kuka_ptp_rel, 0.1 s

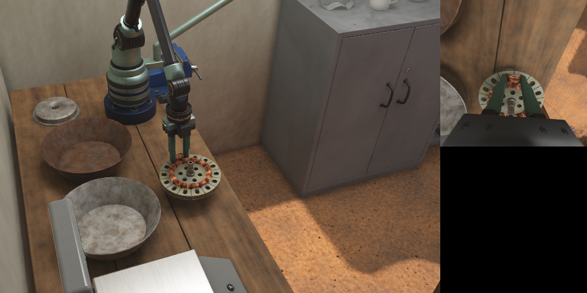R joints -8 22 118 40 0, 371 52 76, 1 0 -100, -14 99 0, 30. Camera 1347 -273 967, -70 32 -64, 38 92 5

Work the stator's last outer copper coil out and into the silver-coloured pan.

PTP_REL {A1 -0.01, A2 0.49, A3 -0.85, A4 1.17, A5 0.01}
GRIP(0.4)
